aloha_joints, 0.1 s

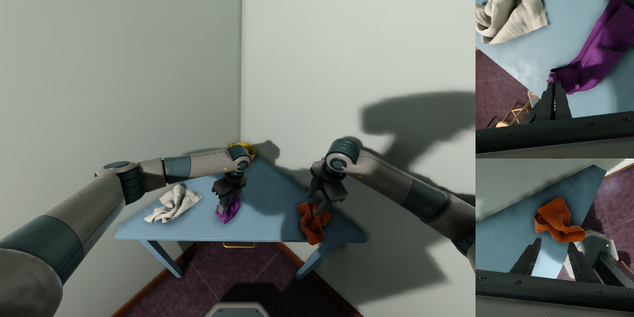R joints 39 47 -52 118 -121 101 -46, 492 -276 943, 0 0 -100, -98 -21 0, 58. L joints 57 13 -86 82 -114 100 -67, 513 59 856, -22 24 -94, 63 -70 -33, 3. Torso joints 875. Base. Head 0 49. Camera 135 -2 1597, 66 0 -75, 0 -100 0
[0.998, 0.219, -1.494, 1.434, -1.992, 1.753, -1.174, 0.03, 0.673, 0.824, -0.916, 2.056, -2.115, 1.754, -0.796, 0.45, 0.875, 0.000, 0.000, 0.000, 0.000, 0.848]

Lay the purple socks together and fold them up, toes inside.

[1.010, 0.143, -1.510, 1.295, -1.976, 1.776, -1.222, 0.01, 0.672, 0.825, -0.915, 2.056, -2.115, 1.754, -0.796, 0.45, 0.874, 0.000, 0.000, 0.000, -0.001, 0.848]
